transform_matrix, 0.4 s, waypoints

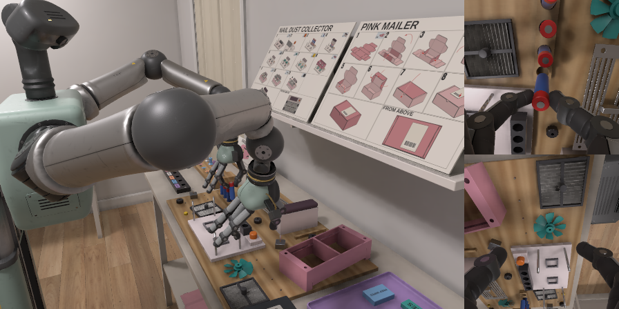R 464 -264 174, 1 25 -97, -100 1 -1, 76, tips 0 -48 145, 23 103 129, 0 46 146, -23 100 131. L 571 147 109, 1 0 -100, 100 -1 1, 12, tips 0 15 145, 23 -90 139, 0 -15 146, -23 -91 139. Base. Camera 145 -936 614, 35 88 -32, 92 -39 -4
right matrix: -0.010 -1.000 0.010 0.464 -0.968 0.012 0.249 -0.264 -0.249 -0.007 -0.968 0.174; gripper: 0.076; thumb: 0.000 -0.048 0.145; index: 0.023 0.103 0.129; middle: 0.000 0.046 0.146; ring: -0.023 0.100 0.131
left matrix: 0.012 1.000 0.006 0.571 1.000 -0.012 0.004 0.147 0.005 0.006 -1.000 0.109; gripper: 0.012; thumb: 0.000 0.015 0.145; index: 0.023 -0.090 0.139; middle: 0.000 -0.015 0.146; ring: -0.023 -0.091 0.139
base: 0.000 0.000 0.000

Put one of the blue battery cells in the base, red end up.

right matrix: -0.010 -1.000 0.010 0.464 -0.968 0.012 0.249 -0.265 -0.249 -0.007 -0.968 0.174; index: 0.023 0.103 0.128; ring: -0.023 0.103 0.129
left matrix: 0.012 1.000 0.003 0.560 1.000 -0.012 0.005 0.097 0.005 0.003 -1.000 0.131; gripper: 0.000; thumb: 0.000 0.004 0.140; index: 0.023 -0.084 0.143; middle: 0.000 0.003 0.138; ring: -0.023 -0.089 0.140
